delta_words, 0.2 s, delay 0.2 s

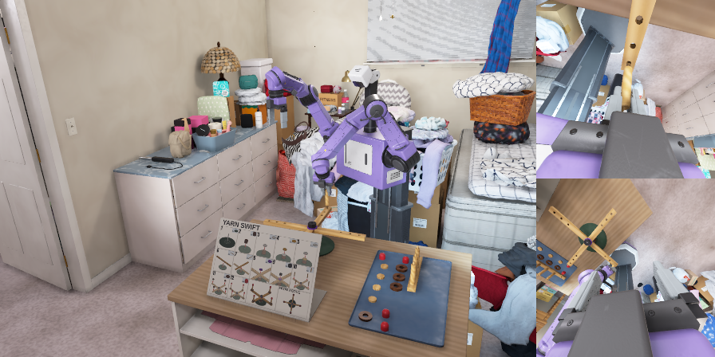R 19 432 1902, 0 100 0, -52 0 86, 94. L 240 786 1901, 19 90 39, -90 0 43, 17. Base. Camera 1770, -2 34 94, 100 6 0

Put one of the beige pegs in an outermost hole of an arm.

R right 0 L down 9 close 10 B500500500
